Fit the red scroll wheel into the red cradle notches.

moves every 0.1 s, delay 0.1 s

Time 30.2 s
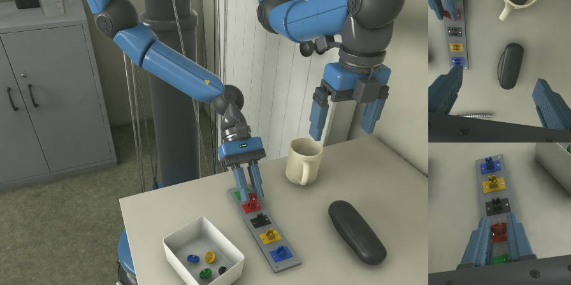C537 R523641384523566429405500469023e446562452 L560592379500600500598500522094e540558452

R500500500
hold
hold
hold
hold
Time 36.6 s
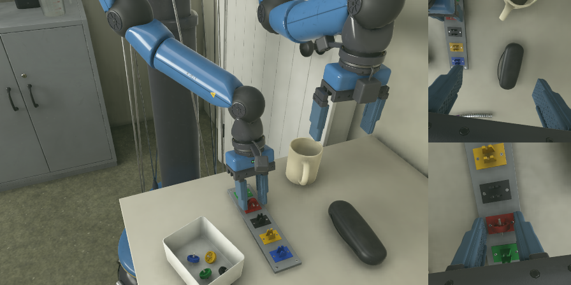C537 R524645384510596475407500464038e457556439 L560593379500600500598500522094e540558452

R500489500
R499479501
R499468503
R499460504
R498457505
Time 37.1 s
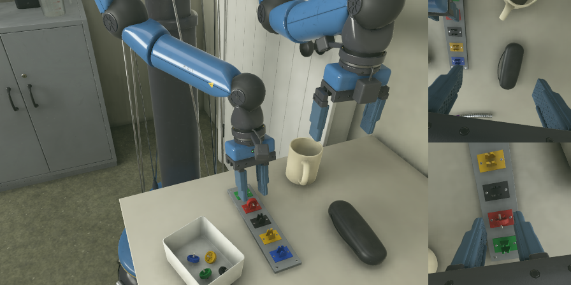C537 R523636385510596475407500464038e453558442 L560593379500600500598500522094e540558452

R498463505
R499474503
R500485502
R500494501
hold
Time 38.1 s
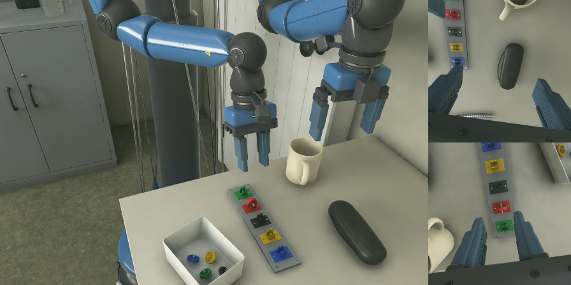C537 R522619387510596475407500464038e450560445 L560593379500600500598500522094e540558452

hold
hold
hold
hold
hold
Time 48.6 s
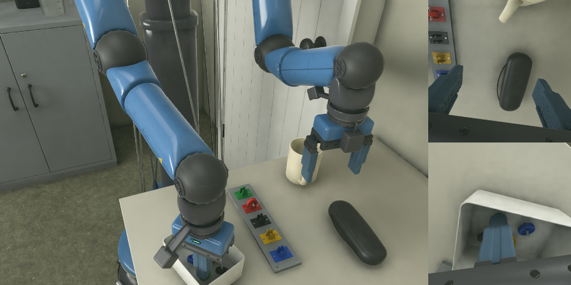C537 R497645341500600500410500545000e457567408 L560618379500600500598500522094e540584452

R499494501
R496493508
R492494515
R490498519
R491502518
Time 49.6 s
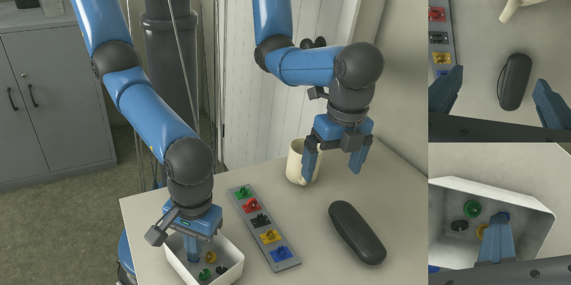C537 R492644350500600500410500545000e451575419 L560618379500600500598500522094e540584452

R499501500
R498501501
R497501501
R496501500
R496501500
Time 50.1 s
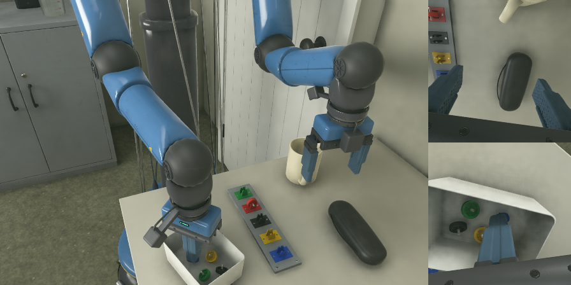C537 R491645350500600499410500545000e451576419 L560618379500600500598500522094e540584452

hold
R499500500
R500498500
R500495500
R500489501
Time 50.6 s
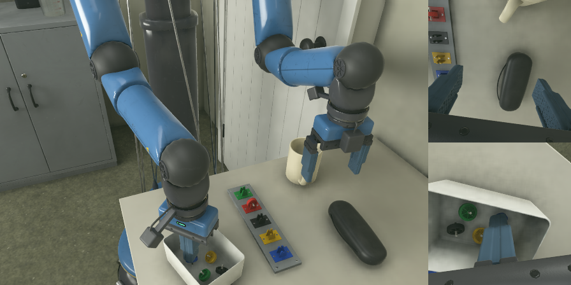C537 R490644350500600500410500545000e450576419 L560618379500600500598500522094e540584452

R500482501
R500470501
R500460502500500500540
R499456505501500500540
R498458509501500500540
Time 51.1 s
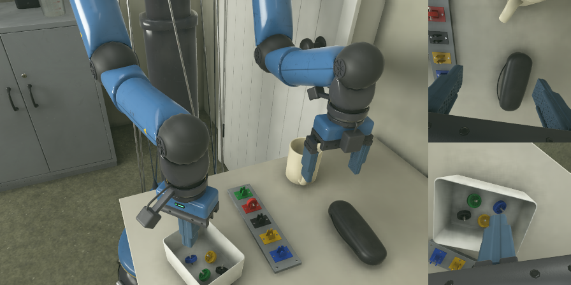C537 R490631351500600499410501545000e449577420 L560618379500600500598500522094e540584452

R498467508500500501540
R498478506500500501538
R499489503
hold
hold
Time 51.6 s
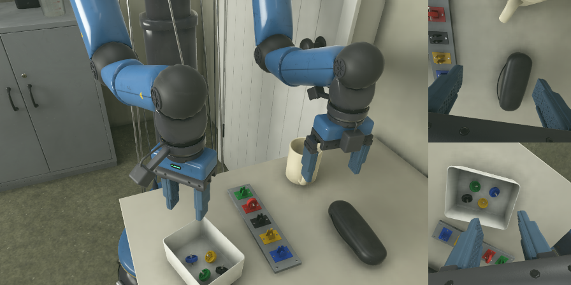C537 R489616354500600499411500545050e449577421 L560618379500600500598500522094e540584452

hold
hold
hold
hold
hold
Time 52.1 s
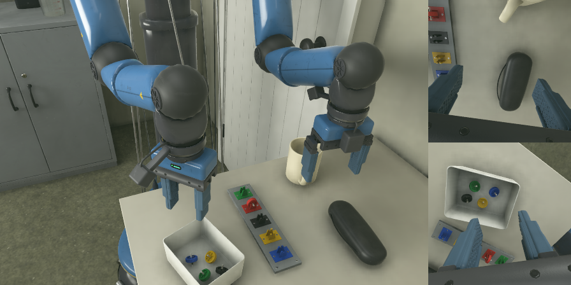C537 R489616354500600500411500545050e450577421 L560618379500600500598500522094e540584452

hold
hold
hold
hold
hold
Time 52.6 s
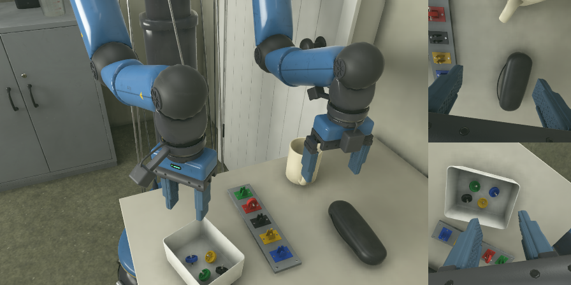C537 R489616354500600500411500545050e450577421 L560618379500600500598500522094e540584452

hold
hold
hold
hold
hold
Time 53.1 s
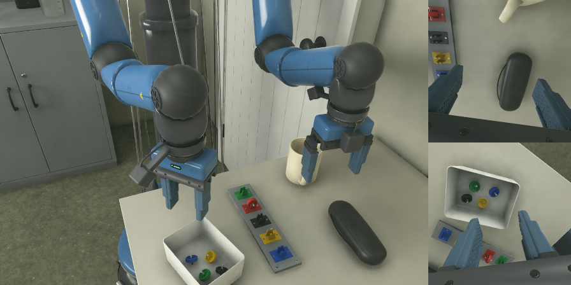C537 R489616354500600500411500545050e450577421 L560618379500600500598500522094e540584452

hold
hold
hold
hold
hold
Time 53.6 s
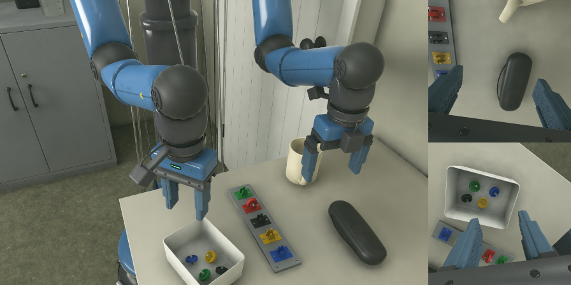C537 R489616354500600500411500545050e450577421 L560618379500600500598500522094e540584452

done
